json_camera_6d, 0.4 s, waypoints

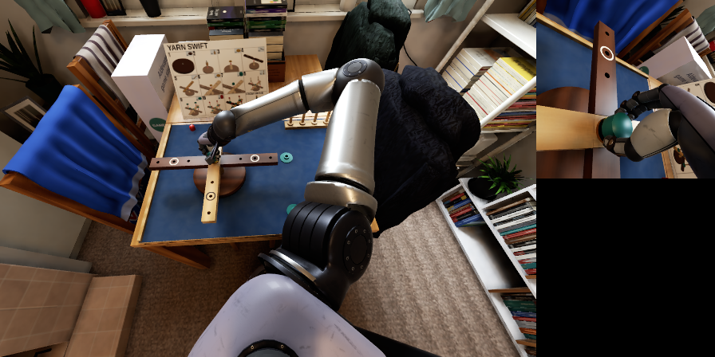R -187 -78 657, 1 52 86, -83 -47 29, 26, tips 13 19 104, 20 57 105, 5 58 105, -8 37 47. Base. Head -52 59. Camera 665, 0 -51 -86
{"arm": {"position": [-0.187, -0.078, 0.657], "rotation": [-0.554, 0.715, -0.427, -0.832, -0.473, 0.290], "gripper": 0.026, "thumb": [0.013, 0.019, 0.104], "index": [0.020, 0.057, 0.105], "middle": [0.005, 0.058, 0.105], "ring": [-0.008, 0.037, 0.047]}, "base": [0.000, 0.000, 0.000], "head": [-0.902, 1.033]}

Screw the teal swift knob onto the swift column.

{"arm": {"position": [-0.188, -0.078, 0.657], "rotation": [-0.995, 0.081, -0.050, -0.095, -0.855, 0.510], "gripper": 0.011, "thumb": [0.015, 0.033, 0.101], "index": [0.019, 0.050, 0.103], "middle": [0.005, 0.050, 0.103], "ring": [-0.008, 0.037, 0.047]}, "base": [0.000, 0.000, 0.000], "head": [-0.903, 1.019]}
